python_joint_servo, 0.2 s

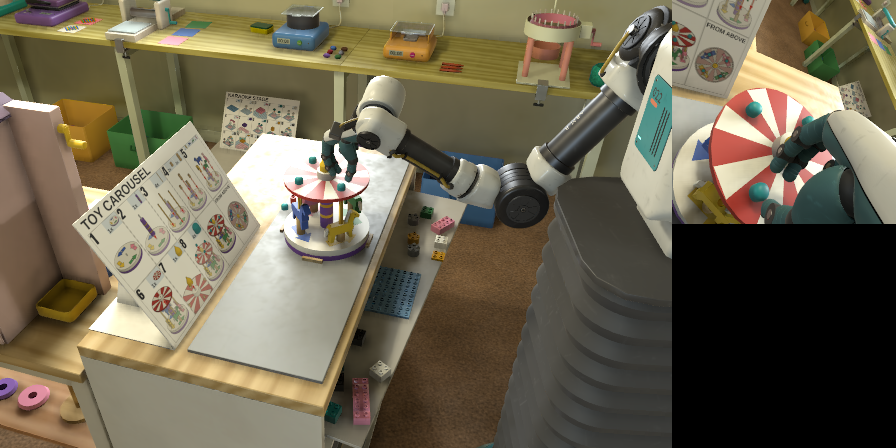R joints 26 1 95 -26 -93 33, 522 -312 1015, -4 -6 -100, 74 -67 1, 23, tips 16 28 124, 23 66 125, 7 66 125, -10 42 64, -22 40 58. Torso joints 448. Base. Camera 451 768 1652, 6 -81 -58, -100 -8 0
arm.servo_j([0.451, 0.009, 1.664, -0.462, -1.629, 0.569])
arm.gripper.move(0.023)
arm.move_thumb(0.016, 0.028, 0.124)
arm.move_index(0.023, 0.066, 0.125)
arm.move_middle(0.007, 0.066, 0.125)
arm.move_ring(-0.010, 0.042, 0.064)
arm.move_little(-0.022, 0.040, 0.058)
torso.move(0.448)
base.move(0.000, 0.000, 0.000)

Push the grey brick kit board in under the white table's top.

arm.servo_j([0.457, 0.010, 1.665, -0.461, -1.637, 0.565])
arm.move_thumb(0.015, 0.028, 0.124)
arm.move_ring(-0.010, 0.041, 0.065)
arm.move_little(-0.022, 0.039, 0.059)
